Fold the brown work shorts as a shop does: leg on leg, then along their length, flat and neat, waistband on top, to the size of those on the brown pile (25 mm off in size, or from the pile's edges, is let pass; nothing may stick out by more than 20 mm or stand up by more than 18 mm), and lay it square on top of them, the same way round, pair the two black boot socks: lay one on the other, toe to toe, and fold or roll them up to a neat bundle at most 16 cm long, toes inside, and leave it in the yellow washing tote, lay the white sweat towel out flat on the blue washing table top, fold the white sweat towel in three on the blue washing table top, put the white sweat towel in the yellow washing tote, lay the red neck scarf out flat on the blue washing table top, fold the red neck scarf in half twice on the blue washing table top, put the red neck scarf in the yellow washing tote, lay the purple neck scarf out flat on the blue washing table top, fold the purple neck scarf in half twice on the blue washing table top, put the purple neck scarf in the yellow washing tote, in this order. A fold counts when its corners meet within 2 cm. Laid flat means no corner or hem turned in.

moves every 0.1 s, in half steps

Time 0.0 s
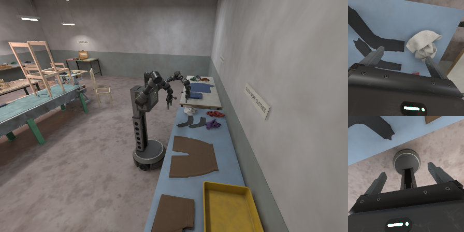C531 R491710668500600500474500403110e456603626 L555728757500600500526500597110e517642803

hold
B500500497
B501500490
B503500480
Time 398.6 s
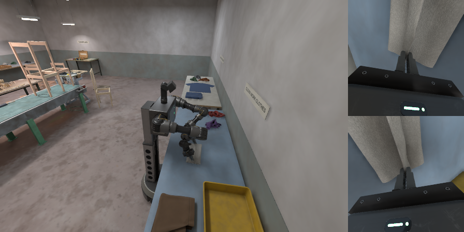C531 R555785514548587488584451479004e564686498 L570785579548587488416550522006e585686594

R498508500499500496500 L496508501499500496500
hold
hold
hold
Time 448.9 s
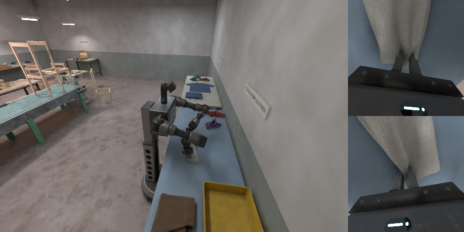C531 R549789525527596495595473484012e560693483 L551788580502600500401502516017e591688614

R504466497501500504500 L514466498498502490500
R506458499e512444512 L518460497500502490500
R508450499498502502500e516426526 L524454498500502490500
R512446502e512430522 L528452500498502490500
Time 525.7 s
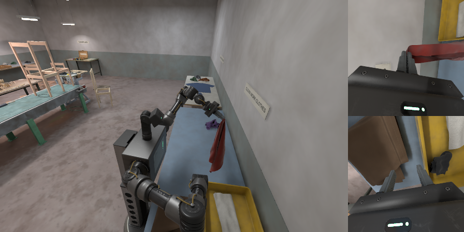C531 R541749373499600500597501477056e522656321 L591629465575543449464590524002e531618557

R500536500e498536500 L498536500e498540498
R500518500e498520500 L498518500e498524498
hold
hold
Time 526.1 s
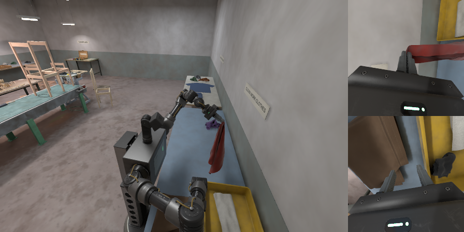C531 R541753373499600500597501477056e522660321 L591634465575543449464590524002e530623557

hold
hold
hold
R504500497
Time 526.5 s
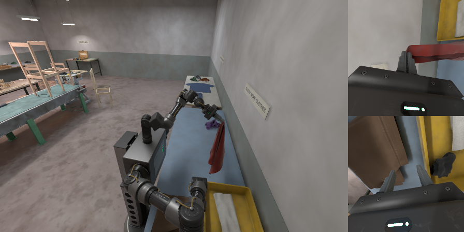C531 R541753373499600500597501477056e522660321 L591634465575543450464590524002e530623557

R512500496500500500497
R523500490
R536502486500498500500
R552502482
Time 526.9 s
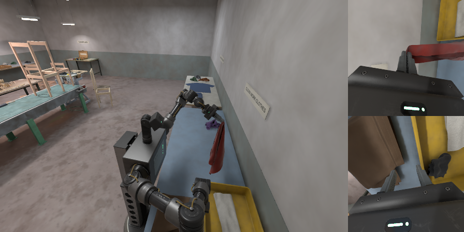C531 R547754371499600500597501477053e522661321 L591634465575543450464590524002e530623557

R563502478500496500493
R573500472500496498500
R584502466500496498495
R588504466500496498500e516500524
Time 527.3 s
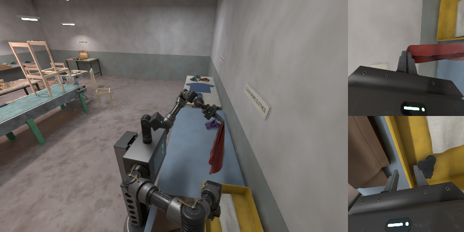C531 R562754364499600500598501480041e524662323 L591634465575543450464590524002e530623557

R590504465500496498494
R590504465500494498500
R589508463500494498492
R587512462500496498500
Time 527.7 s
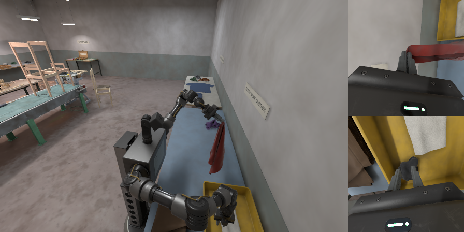C531 R581756357499600500599501484027e529664330 L591634465575543450464590524002e530623557

R585520462500496498490
R576536466
R564556470500498498494
R549562474
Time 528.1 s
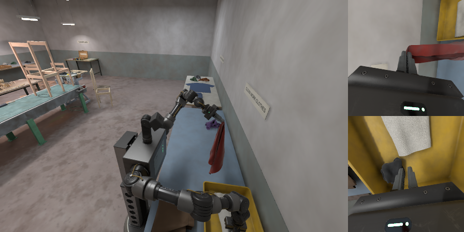C531 R595764350499600501599501486011e536672342 L591634465575543450464590524002e530623557

R537560480
R528552485
R520544489
R513530492
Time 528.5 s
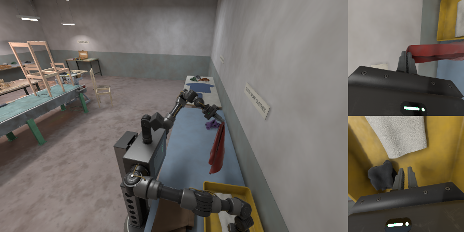C531 R601774347499600501599501486011e540684352 L591634465575543450464590524002e530623557

R510518496498500498503
hold
hold
hold
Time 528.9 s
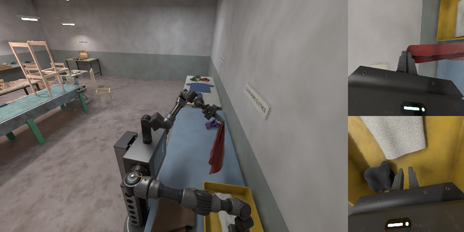C531 R602775346500600500599500486014e541687354 L591634465575543449464590524002e530624557

R500500500500500500494
hold
hold
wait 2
R501502508
